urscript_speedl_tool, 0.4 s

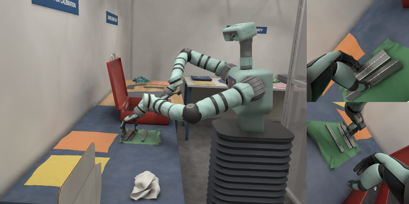R 59 430 1570, 8 100 1, -97 8 -21, 24, tips 13 21 104, 18 58 105, 3 58 105. L -110 500 1412, 0 100 -1, 100 0 -4, 38, tips 13 -10 105, 18 -61 105, 3 -60 105. Base. Camera 528, 1 23 97, 100 -4 0

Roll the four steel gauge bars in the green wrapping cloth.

speedl(in_tool([0.000, -0.002, -0.001, 0.01, 0.00, 0.00]), a=5) # right
rq_move(178) # right
set_thumb([0.000, 0.000, 0.000]) # right
set_index([0.000, 0.000, 0.000]) # right
set_middle([0.000, 0.000, 0.000]) # right
speedl(in_tool([0.000, 0.002, -0.002, 0.00, 0.00, 0.00]), a=5) # left
rq_move(177) # left
set_thumb([-0.004, -0.019, -0.001]) # left
set_index([0.001, 0.023, 0.002]) # left
set_middle([0.000, 0.022, 0.000]) # left
set_base([0.000, 0.000, 0.000])
